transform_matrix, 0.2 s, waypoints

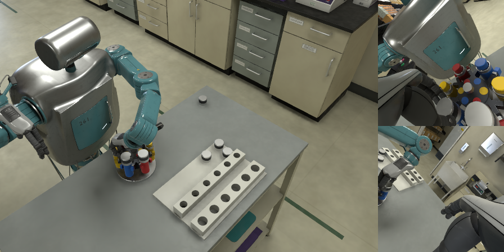R 299 -314 322, 0 0 -100, 100 -1 0, 96, tips 15 -12 123, 21 106 124, 4 106 125. L 437 -90 142, -2 -1 -100, 100 9 -2, 33, tips 16 -22 124, 21 -70 125, 4 -70 125. Base. Camera 1035 -568 1016, -40 59 -70, 83 56 1
right matrix: 0.010 1.000 0.002 0.299 1.000 -0.010 -0.003 -0.314 -0.003 0.002 -1.000 0.322; gripper: 0.096; thumb: 0.015 -0.012 0.123; index: 0.021 0.106 0.124; middle: 0.004 0.106 0.125
left matrix: -0.089 0.996 -0.022 0.437 0.996 0.089 -0.008 -0.090 -0.006 -0.023 -1.000 0.142; gripper: 0.033; thumb: 0.016 -0.022 0.124; index: 0.021 -0.070 0.125; middle: 0.004 -0.070 0.125
base: 0.000 0.000 0.000

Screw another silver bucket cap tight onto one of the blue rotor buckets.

left matrix: -0.073 0.997 -0.024 0.436 0.997 0.073 -0.005 -0.090 -0.003 -0.024 -1.000 0.141; gripper: 0.035; thumb: 0.016 -0.021 0.124; index: 0.021 -0.071 0.125; middle: 0.004 -0.071 0.125
